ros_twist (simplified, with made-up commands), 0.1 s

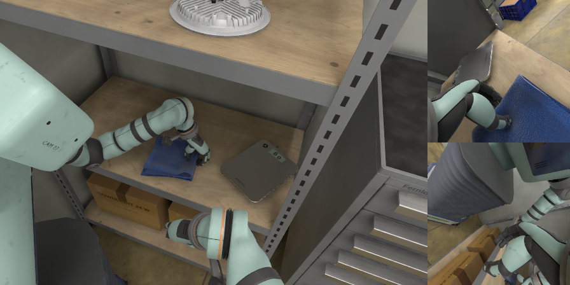R 417 -21 154, 29 19 -94, -74 67 -9, 41, tips 12 13 104, 18 66 105, 3 66 106. L 549 272 15, -19 14 -97, -79 57 24, 24, tips 12 -19 105, 17 -56 105, 3 -55 105. Camera 325 -264 752, 32 59 -74, 91 -42 6

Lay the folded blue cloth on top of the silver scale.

right_twist: {linear: {x: 0.000, y: 0.000, z: 0.000}, angular: {x: 0.00, y: 0.00, z: 0.00}}
right_gripper: {position: 0.041}
right_thumb: {thumb_x: 0.000, thumb_y: 0.000, thumb_z: 0.000}
right_index: {index_x: 0.000, index_y: 0.000, index_z: 0.000}
right_middle: {middle_x: 0.000, middle_y: 0.000, middle_z: 0.000}
left_twist: {linear: {x: -0.007, y: 0.012, z: -0.002}, angular: {x: 0.00, y: 0.00, z: 0.00}}
left_gripper: {position: 0.015}
left_thumb: {thumb_x: -0.008, thumb_y: -0.011, thumb_z: 0.000}
left_index: {index_x: 0.000, index_y: 0.010, index_z: 0.000}
left_middle: {middle_x: 0.000, middle_y: 0.014, middle_z: 0.000}
